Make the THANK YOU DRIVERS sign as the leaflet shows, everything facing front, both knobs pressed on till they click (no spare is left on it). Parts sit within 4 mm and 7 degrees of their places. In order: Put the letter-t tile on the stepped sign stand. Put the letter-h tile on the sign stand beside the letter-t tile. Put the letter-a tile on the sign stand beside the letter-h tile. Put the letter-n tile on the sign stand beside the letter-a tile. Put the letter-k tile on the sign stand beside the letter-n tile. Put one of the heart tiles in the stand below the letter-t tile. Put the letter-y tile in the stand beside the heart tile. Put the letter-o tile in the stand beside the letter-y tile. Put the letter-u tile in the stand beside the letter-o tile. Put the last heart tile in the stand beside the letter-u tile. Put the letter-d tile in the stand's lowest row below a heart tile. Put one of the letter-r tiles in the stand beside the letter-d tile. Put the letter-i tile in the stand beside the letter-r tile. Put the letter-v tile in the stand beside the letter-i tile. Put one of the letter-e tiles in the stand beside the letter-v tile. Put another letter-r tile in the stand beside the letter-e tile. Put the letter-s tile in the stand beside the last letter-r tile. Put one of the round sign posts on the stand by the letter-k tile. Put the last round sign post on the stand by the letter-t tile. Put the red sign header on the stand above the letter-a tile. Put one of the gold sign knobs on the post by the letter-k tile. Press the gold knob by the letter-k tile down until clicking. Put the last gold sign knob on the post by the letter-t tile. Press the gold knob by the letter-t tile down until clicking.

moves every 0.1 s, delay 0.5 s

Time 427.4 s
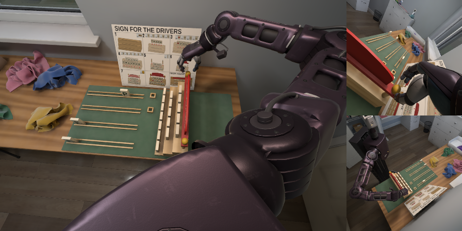C565 R516606353500600500400500509033t512516605i520562605m505562605r492534555l482534549e587554309 E468564

R499503499
hold
hold
Rt500502500i498498500m499498500
Rt500504501m499498501
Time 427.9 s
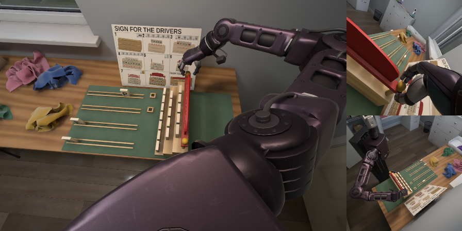C565 R516611352500600500400500509033t512516605i520562605m505562605r492534555l482533550e587555308 E468564

Rt500507500i499496499m499496499
Rt501507499i500496499m499496498
Rt501508499i501496499m499496499
Rt501508499i500496499m499496499
Ri500496499m500496498
Rt501507499i500496499m500496499
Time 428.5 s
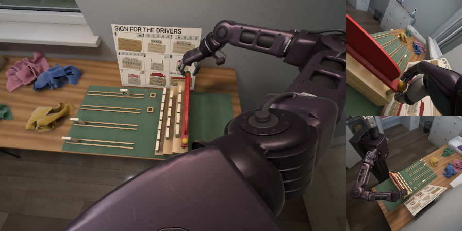C565 R516612352500600500400500509029t512519605i518560605m504561606r492534555l482533550e587555308 E468564

Rt500508498m500496498
Rt499508498i499496499
Rt499508498
hold
hold
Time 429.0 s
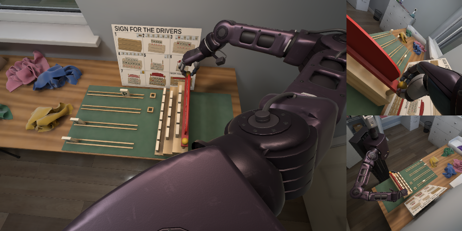C565 R516612352500600500400500509017t513527604i519556604m503556604r492534555l482533550e587555308 E468564

hold
R499497499
R499496499
hold
R499498500
hold
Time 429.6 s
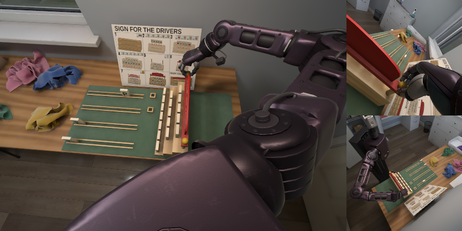C565 R516612352500600500400500509015t513528604i519555604m503556604r492534555l482533550e587555308 E468564

hold
hold
hold
R499499499
hold
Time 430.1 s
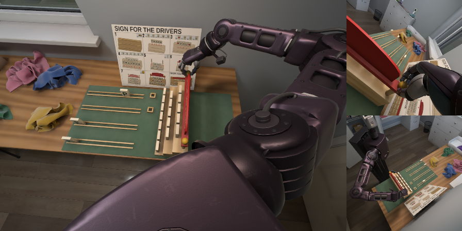C565 R516611352500600500400500509015t513528604i519555604m503556604r492534555l482533550e587555308 E468564

hold
R499501499
R499502499
R499502499
hold
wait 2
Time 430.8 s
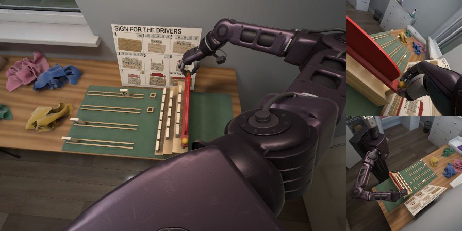C565 R516611352500600500400500509015t513528604i519555604m503556604r492534555l482533550e587555308 E468564

Rt500504499i500498499m500498499
Rt501500500i500499500m500499500
Rt500498500i500502500m500502500
Rt500496500i500504500m500504500
Rt499486500i500512501m500511501
Rm501511501
Ri501506501m502505501
Ri501500500
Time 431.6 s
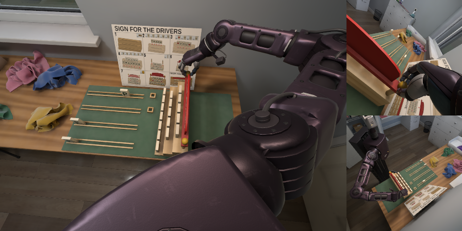C565 R516612352500600500400500509016t513528605i519555604m502556604r492534555l482533550e587555308 E468564

Rm502498500
hold
R499498499
R499494499
R500487499
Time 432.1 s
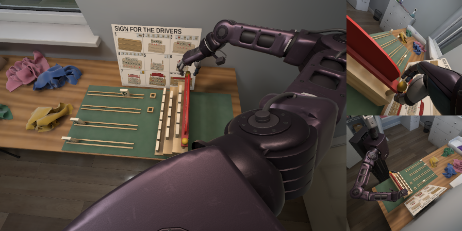C565 R516612352500600500400500509041t512514605i519567605m503567605r492534555l482533550e587555308 E468564

R501480498
R505475493
R510472485
R516470478
R522469473
R523471471
